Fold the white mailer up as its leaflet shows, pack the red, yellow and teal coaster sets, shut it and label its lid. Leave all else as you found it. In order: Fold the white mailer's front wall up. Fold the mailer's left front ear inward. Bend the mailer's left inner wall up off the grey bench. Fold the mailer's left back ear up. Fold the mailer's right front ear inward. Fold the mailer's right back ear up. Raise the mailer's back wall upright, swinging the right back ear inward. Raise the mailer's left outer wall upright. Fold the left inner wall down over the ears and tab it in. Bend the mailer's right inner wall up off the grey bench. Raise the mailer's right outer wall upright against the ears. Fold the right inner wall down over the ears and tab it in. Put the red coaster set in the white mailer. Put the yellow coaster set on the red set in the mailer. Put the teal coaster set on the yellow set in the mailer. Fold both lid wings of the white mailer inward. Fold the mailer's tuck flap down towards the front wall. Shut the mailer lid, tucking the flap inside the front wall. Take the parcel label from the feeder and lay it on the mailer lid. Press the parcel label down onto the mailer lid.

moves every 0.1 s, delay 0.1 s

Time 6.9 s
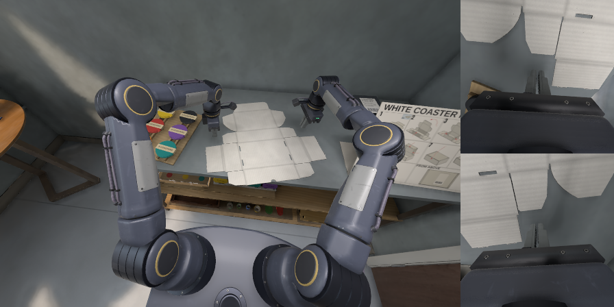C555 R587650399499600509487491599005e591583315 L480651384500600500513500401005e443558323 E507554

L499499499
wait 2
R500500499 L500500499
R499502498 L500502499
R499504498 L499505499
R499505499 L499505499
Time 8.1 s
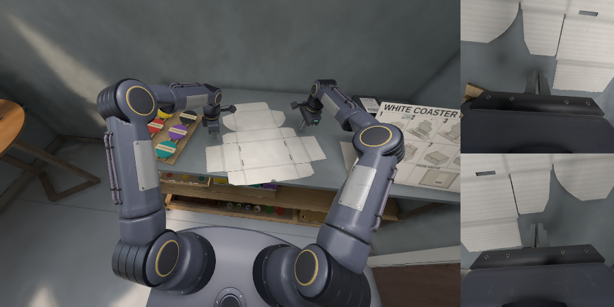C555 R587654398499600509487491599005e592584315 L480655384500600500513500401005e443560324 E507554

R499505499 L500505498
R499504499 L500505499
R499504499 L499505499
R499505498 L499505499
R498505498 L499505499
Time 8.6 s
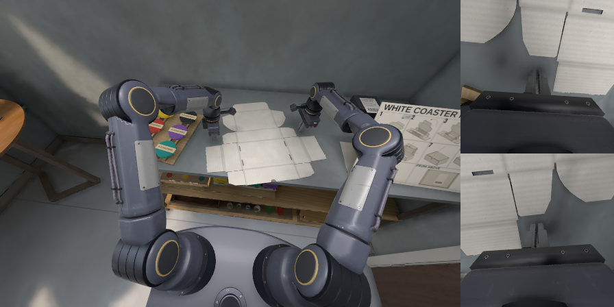C555 R587657398499600509487491599005e592585316 L480657384500600500513500401005e443560325 E507554

R498505499 L500505499
R498505499 L499505499
R500499499 L500499499
hold
hold
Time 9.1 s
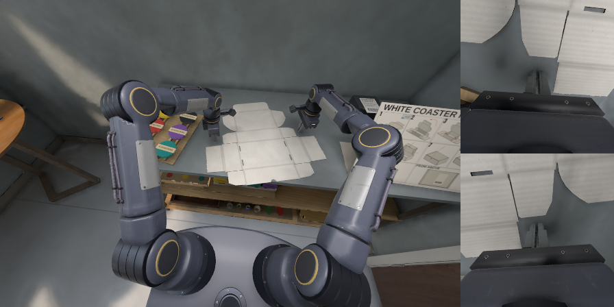C555 R586658398499600508487492599005e592585316 L480658384500600500513500401004e444561326 E507554

R499499499
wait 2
R491499499 L506499500
R484499497 L511499501
R484499497 L513499501
R490499496 L510499499
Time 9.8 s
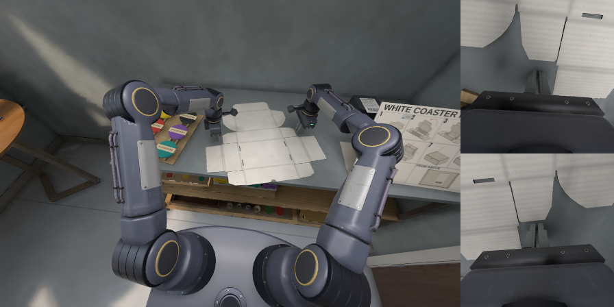C555 R582658397499600509486491599005e591584316 L483658384500600500513500401005e446562326 E507554

R495499495 L505499496
R499499492 L501499493
R502499490 L500499490
R502499488 L500500488
R502499487 L501499488
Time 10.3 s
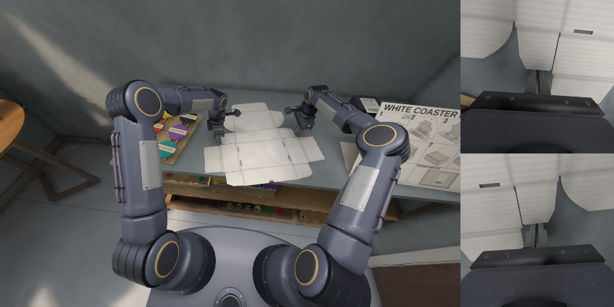C555 R581658394499600509487491599004e594581313 L485658381500600500513500401005e446560325 E507554

R501499486500501500500 L500499489500501500500
R498499480499505500500 L496499495500505500500
R493500473497510500500 L490500503500509500500
R490500469496512500500 L488499508500511500500
R488500468495512500500 L488499509500511500500
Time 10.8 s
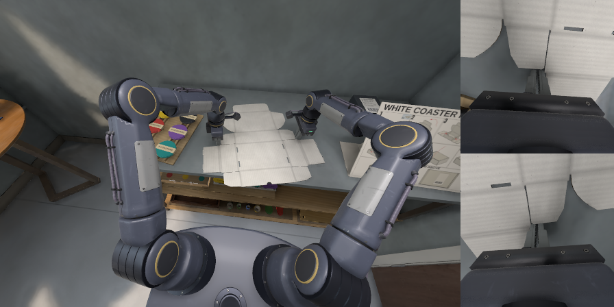C555 R580658384500600506496494600004e596574307 L483658380500600500504500400005e444559324 E507554

R488499468495511500500 L489499508500512499500
R488499470496510500500 L491500506500511499500
R491499475498507500500e504491490 L494500498500507500500
R495499481 L497500489
R498499486 L499499486
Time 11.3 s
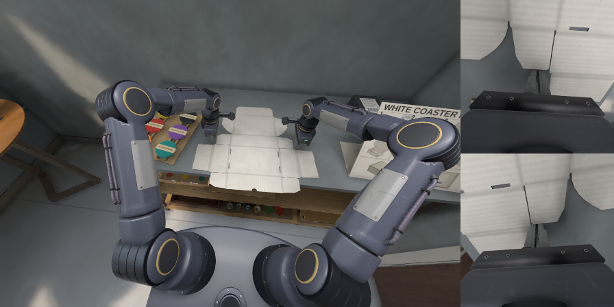C555 R575658371501600500512499599004e597568302 L479658382500600500488500401005e441561325 E507554

R498499491 L499499490
R498500495 L499499494
hold
hold
R500499499
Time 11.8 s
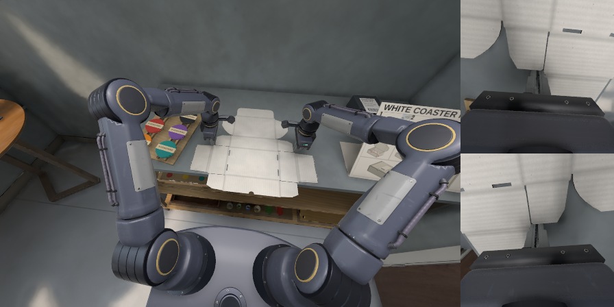C554 R574658367500600500512500599005e598566300 L478658378500600500488500401005e440559323 E507554

hold
hold
hold
R501499499
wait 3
R502498501 L498498502
R504495503 L496495504
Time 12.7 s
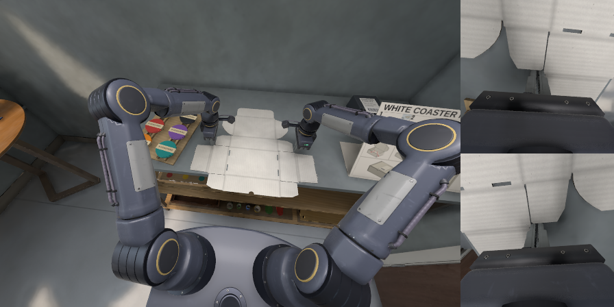C554 R574658367500600500512500599005e598566300 L478658378500600500488500401005e440559323 E507554

R503486501 L497486502
R499478497500502500540 L500478495
R490478488500515500540 L504478479501500500500
R481486480500529500540 L507486462502500500500
R474494479500536500540 L511493454503500500500
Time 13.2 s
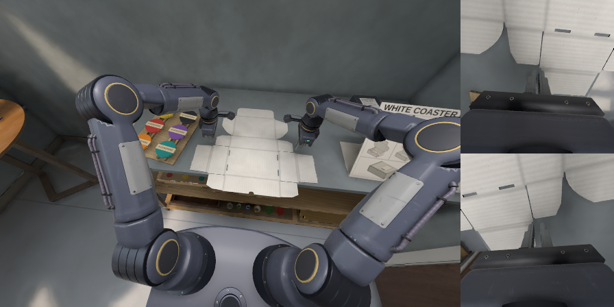C555 R572650363500600500533500595027e596559295 L479650372500600502488502401005e438552316 E507554

R471499483500537500540 L515498454503500500500
R468502486500537501540 L518501455502500499500
R467502487500537500527 L518502455502500499500
R467502487500537500500 L517501456502500500500
R467502486500537500500 L517501456502500500500
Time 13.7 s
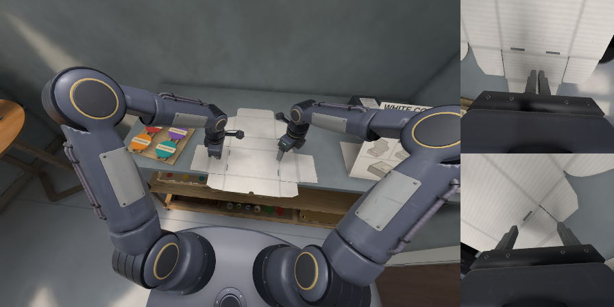C554 R557651357500600500580500559083e588554295 L487650351501600506488506401005e439544307 E507554

R468502486500538501500e483493503 L518501456502500499500
R468502487500537500500e483494503 L518502455503500499500
R471505488500535500500 L518502454503500500500
R475509490500530500500 L518502455502500500500
R485514493500518501500 L518502456502500499500
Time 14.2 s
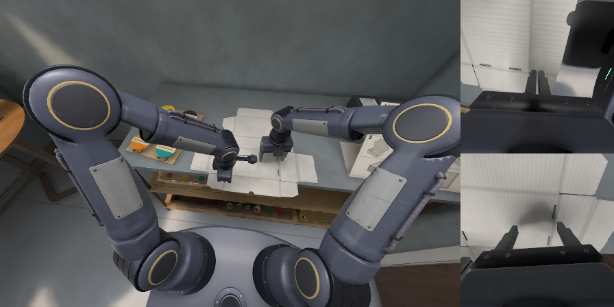C554 R540654350500600500600500494083e576549297 L497651325501599512488512401005e446537297 E507554

R493517496500507501500 L516504458502500499500
R498516498 L512509467
R499512499 L506513480
R500511499 L502510492500500500500
R500512499 L500504497
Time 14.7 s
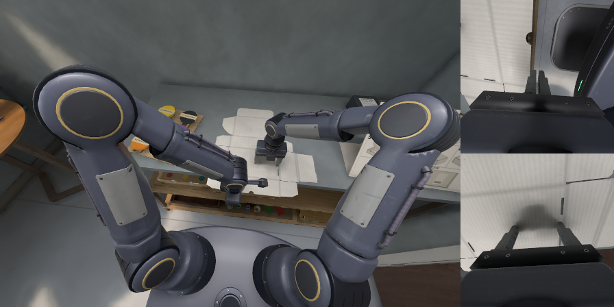C554 R538658350500600500599500487083e575551300 L503656312502599514488514402005e453536296 E507554

hold
hold
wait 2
L500499501
L500499502
hold
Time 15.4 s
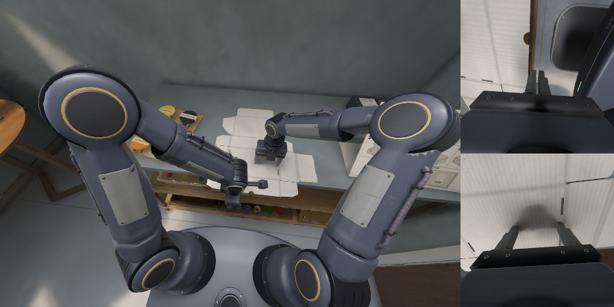C554 R538658350500600500599500487083e575551300 L503656312502599514488514402005e454536296 E507554

L500500501
hold
hold
L500502500
L500506500
L500510501
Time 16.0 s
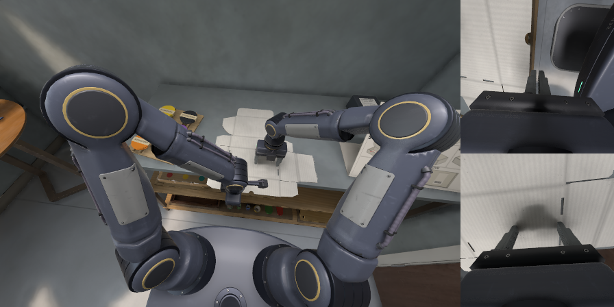C554 R538658350500600500599500487083e575551300 L503656312502599514488514402005e455536296 E507554

L500512502
L500508505
L500503507
L501498507
L501497504
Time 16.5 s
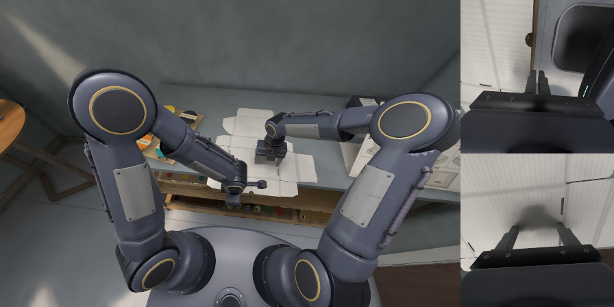C554 R538658350500600500599500487083e575551300 L503661314502599514488514402005e458538299 E507554

L501493504
L501489504
L501486505
L501483508
L502480512
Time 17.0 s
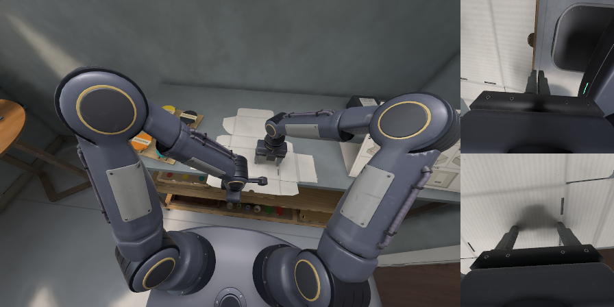C554 R538658350500600500599500487083e575551300 L503656316501599513488513402003e453537298 E507554

L503477517
L505476524
L506477531
L507484538
L507492541
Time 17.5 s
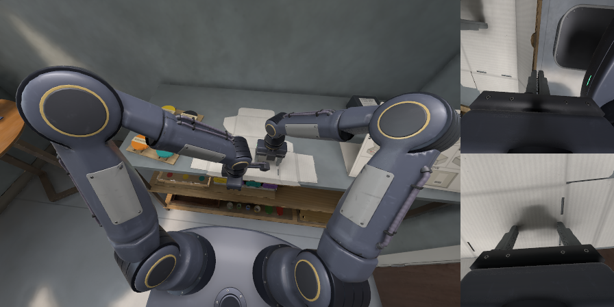C554 R539658350500600501599500486082e575551301 L504646324501599513488513402002e448536296 E507554

L505501537
L504506532
L503511525
L502512519
L501510512
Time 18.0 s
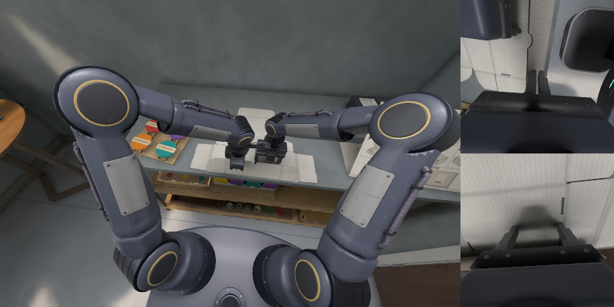C554 R538658350500600501599500486082e575550300 L506646341502599514488514402005e451541305 E507554

L501507506
L500504503
L500502501
L500499498
L499496494
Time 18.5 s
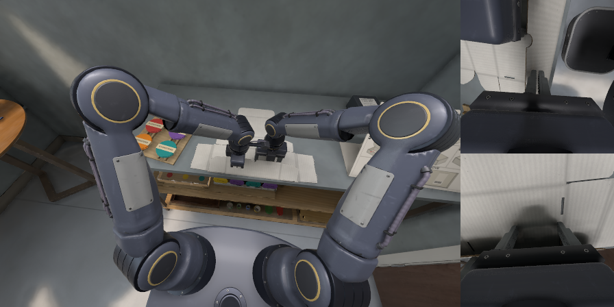C554 R538658350500600501599500486082e575551300 L507648344502599514488514402004e451542306 E507554

L498491485
L497488477
L496491471
L493496467
L482504468
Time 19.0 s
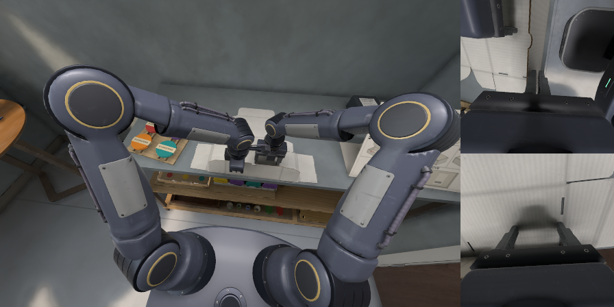C554 R538658350500600501599500486082e575550300 L505644333502599514488514402005e448537298 E507554

L469511472
L463515481
L465515491
L467514495
L469513498
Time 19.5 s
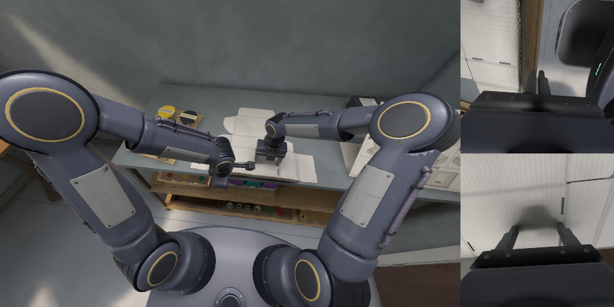C554 R538658350500600501599500486082e575550300 L490650323502599514488514402005e439535291 E507554

L473508509500498500500
L480503521499493499500
L487500529498483498500
L493500531496474498500
L506499534496468498500
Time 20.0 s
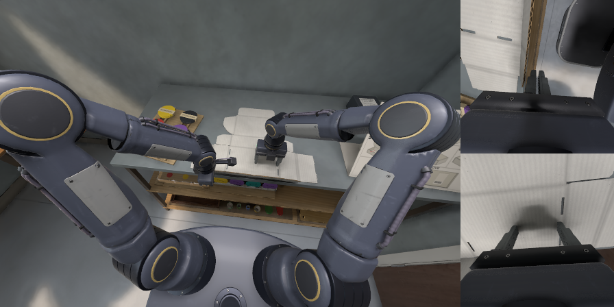C554 R539658350500600501599500486082e575550300 L479653330502599513500513401004e436536292 E507554

L518500535496465498500
L523501529496464498500
L524503521495463498500
L527503512496464498500
L532504506496462499500
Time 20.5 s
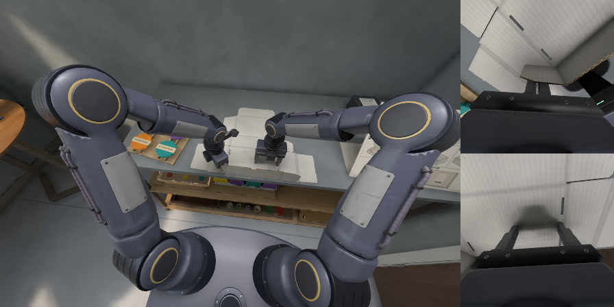C554 R539658350500600501599500486082e575550300 L488654346500600504563503423005e448542305 E507554

L533503499497462500500
L529503494498464500500
L523502490500468500500
L518501488500473500500
L513500489500482499500
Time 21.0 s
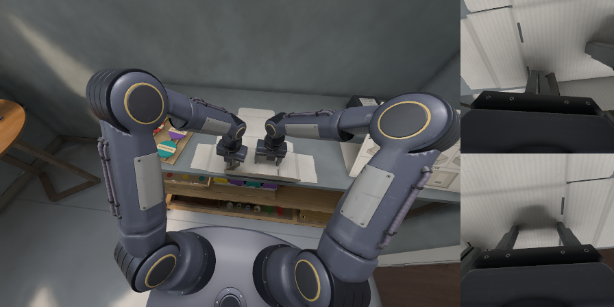C554 R538658350500600500599500486082e574550300 L501655345499600500595501470004e460543306 E507554

L506500493500492499500
L499500500500502500500
L490499507500507500500
L475498511501502500500
L461496510502494499500
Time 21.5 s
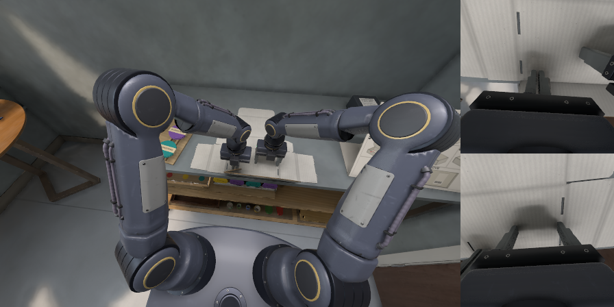C554 R538658350500600500599500486082e574550300 L502655344500600500598500481005e459542305 E507554

L454494508503493499500
L455493507503497500540
L462494517500500500540
L468495528496500499540
L466498527496500497540
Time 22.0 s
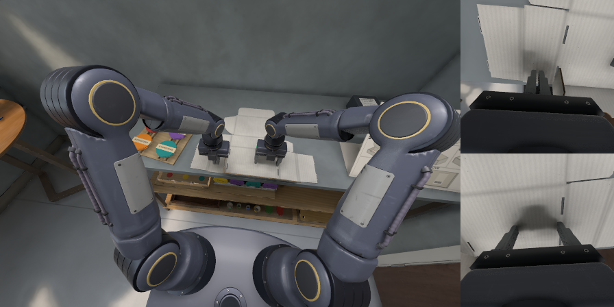C554 R538658350500600501599500486082e575550300 L481652351501600503599499488005e447540304 E507554

L460501519498500496540
L463502511500500496540
L474502507500500497529
L487501504
L496500501
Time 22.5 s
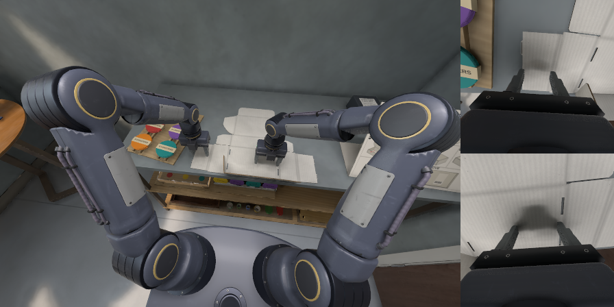C554 R539658350500600501599500486082e575550300 L464653359507600499599493488060e438543305 E507554

hold
L500500499
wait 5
L501500499
hold
hold
hold
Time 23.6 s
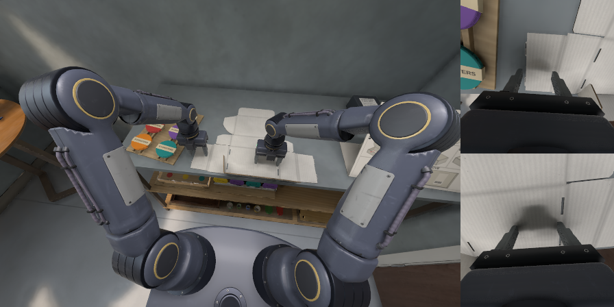C554 R538658350500600500599500486082e575550300 L464653359507600499599493488060e438543305 E507554

L501503500
L501506501
L502511503500501500500
L502513504
L505509502500501500500
L507503500
